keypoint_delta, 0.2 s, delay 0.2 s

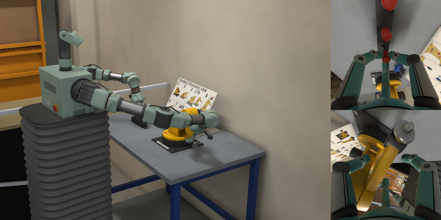R 134 917 2201, -43 59 68, -84 0 -54, 80, tips 0 -48 147, 42 24 147, -42 24 147. L -144 970 2630, 25 97 -7, 41 -4 91, 13, tips 0 15 146, 13 -7 145, -13 -8 145. Base. Camera 1059, 0 34 94, 100 -1 0

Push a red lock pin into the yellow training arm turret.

R500500500503500502496500497t500500500i499500500m500500500 L519442459502500505500501497t500477486i471516477m529518477 B500500500
